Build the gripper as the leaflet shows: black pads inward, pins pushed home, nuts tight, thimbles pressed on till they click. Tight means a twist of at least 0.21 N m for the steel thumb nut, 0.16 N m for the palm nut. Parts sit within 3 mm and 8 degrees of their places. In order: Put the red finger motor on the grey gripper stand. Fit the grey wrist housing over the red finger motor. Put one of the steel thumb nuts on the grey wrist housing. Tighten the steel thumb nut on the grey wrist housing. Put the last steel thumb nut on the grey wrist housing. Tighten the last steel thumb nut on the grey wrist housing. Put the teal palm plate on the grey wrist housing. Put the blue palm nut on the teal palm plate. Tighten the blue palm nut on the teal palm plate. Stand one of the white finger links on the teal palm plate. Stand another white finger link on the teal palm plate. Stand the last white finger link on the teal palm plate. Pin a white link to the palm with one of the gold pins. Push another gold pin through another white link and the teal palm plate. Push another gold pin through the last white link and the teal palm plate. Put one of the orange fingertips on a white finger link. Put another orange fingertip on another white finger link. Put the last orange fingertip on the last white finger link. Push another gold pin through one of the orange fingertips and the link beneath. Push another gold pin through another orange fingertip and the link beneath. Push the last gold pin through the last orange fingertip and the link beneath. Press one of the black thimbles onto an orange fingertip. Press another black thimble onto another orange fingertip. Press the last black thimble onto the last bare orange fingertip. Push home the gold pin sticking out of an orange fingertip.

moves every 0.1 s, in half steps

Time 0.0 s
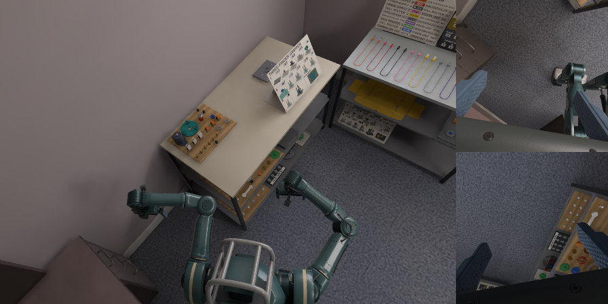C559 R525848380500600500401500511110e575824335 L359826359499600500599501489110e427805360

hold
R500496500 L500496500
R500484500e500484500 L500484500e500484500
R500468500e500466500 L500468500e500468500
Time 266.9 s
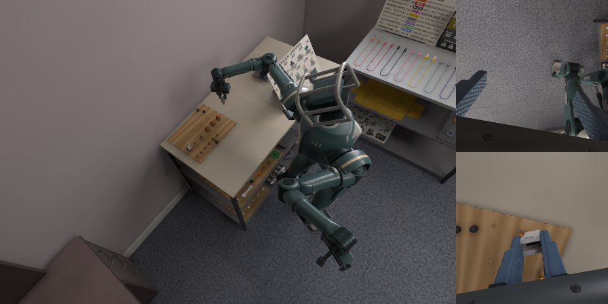C559 R441851556500600508596502472022e511799564 L553800304501600499459501591110e517779362

R586482592495552493500e576498527
R586482594497552493500
R586486594499554492500
R586486594501554491500
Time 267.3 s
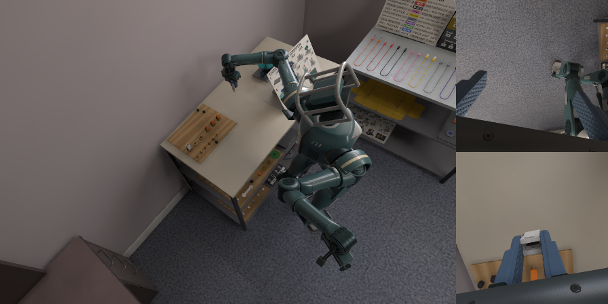C559 R459847575508600504578497437022e527798568 L553800304501600499459501591110e517779362

R586488594501552491500e556494507
R588490593501552491500e555484503
R588492591503554490500e543474501
R586492592505554490500e535466497
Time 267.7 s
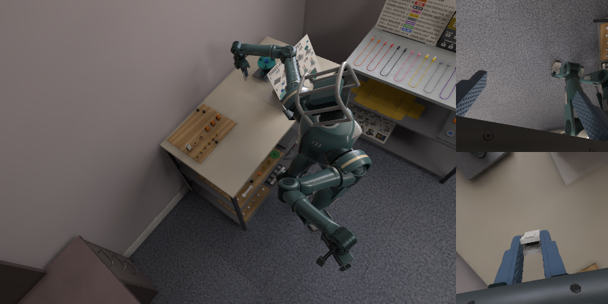C559 R478845595515599501547494412022e539795569 L553800304501600499459501591110e517779362

R585494594505554492500e526470496
R585498594507554491500e516482498
R586504594508556488500e506492498
R586508592508554488500e494500500
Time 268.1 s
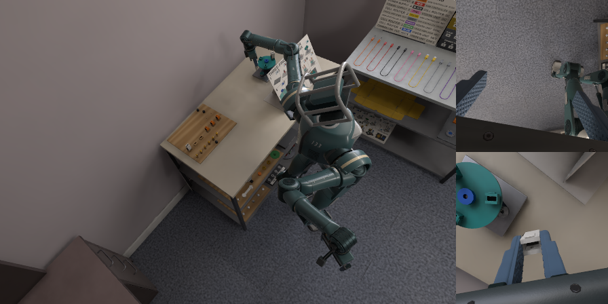C559 R497844615522597498507496400022e543790569 L553800304500600499459501591110e518779362

R579516584507546491500e485508501
R566524573507536491500e473514502
R545530551506522493500
R523530528503510497500
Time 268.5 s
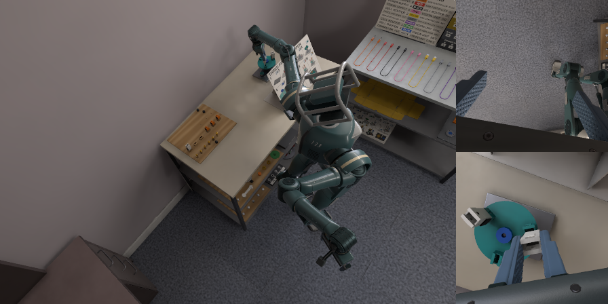C559 R510849628527596496483500401022e538793569 L553800304501600499459501591110e517779362

R509520512
hold
hold
hold
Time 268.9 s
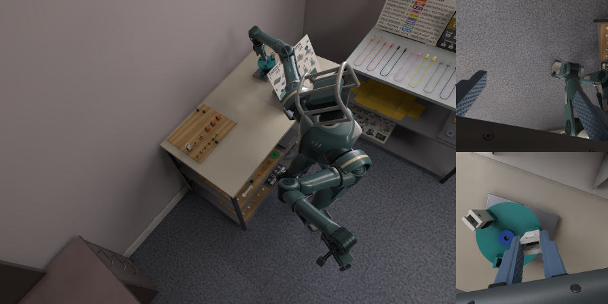C559 R510851629527596496483501401022e537794569 L553800304501600499459501591110e517779362

R501502502
R501506502501500502500
R499508503
R501508502
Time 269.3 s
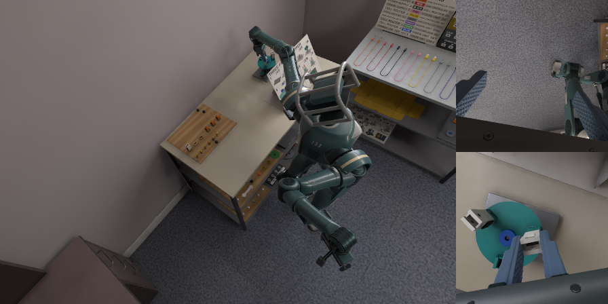C559 R510852630526596496483501401022e537795569 L553800304501600499459501591110e517779362

hold
hold
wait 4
R500500500499500498500
hold
